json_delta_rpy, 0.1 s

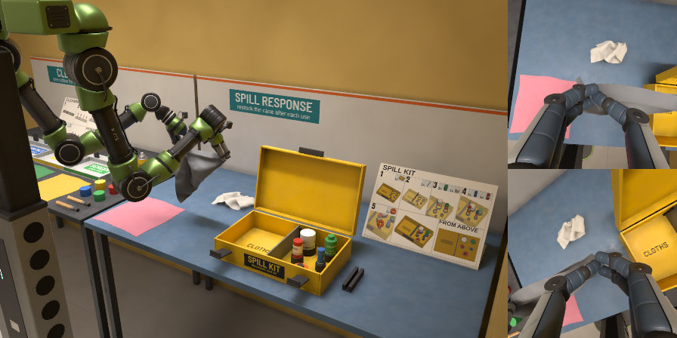R 569 -293 1135, 44 -1 -90, -38 -91 -17, 0, tips 0 3 142, 12 12 146, -12 15 145. L 568 -114 1136, 44 0 -90, 2 -100 1, 0, tips 0 8 144, 12 0 144, -12 -3 146. Base. Camera -720 -1280 1736, 78 51 -38, 54 -84 -1

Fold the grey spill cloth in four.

{"right": {"position": {"x": 4.7, "y": 0.0, "z": -0.4}, "rotation": {"roll": 1.2, "pitch": 0.5, "yaw": -2.6}}, "left": {"position": {"x": 4.8, "y": 0.3, "z": -0.2}, "rotation": {"roll": 0.5, "pitch": -0.1, "yaw": -1.2}}}
